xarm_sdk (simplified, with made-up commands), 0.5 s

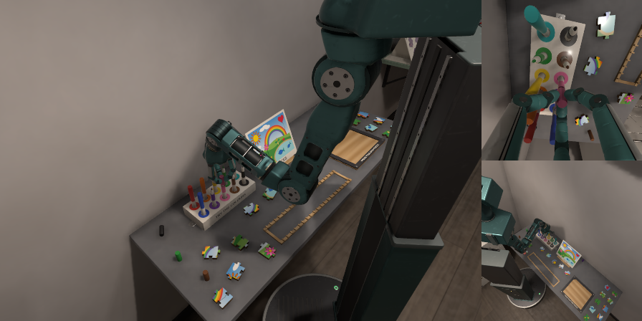R 404 -203 144, -3 1 -100, -53 85 3, 10, tips 0 -13 151, 12 7 152, -12 7 152. Base. Camera 204 564 873, 12 -76 -64, -99 -11 -7
arm.set_servo_cartesian([403.7, -202.8, 143.6, 178.5, -1.3, -148.2])
arm.set_gripper_position(57)
arm.move_thumb(0.0, -13.0, 150.9)
arm.move_index(11.7, 6.7, 151.8)
arm.move_middle(-11.6, 6.7, 151.6)
base.move(0.0, 0.0, 0.0)

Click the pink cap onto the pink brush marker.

arm.set_servo_cartesian([403.1, -202.3, 133.0, 178.6, -1.3, -148.2])
arm.set_gripper_position(74)
arm.move_thumb(0.0, 5.9, 139.8)
arm.move_index(-17.1, -9.1, 129.1)
arm.move_middle(16.4, -8.3, 130.6)
base.move(0.3, 0.0, 0.0)
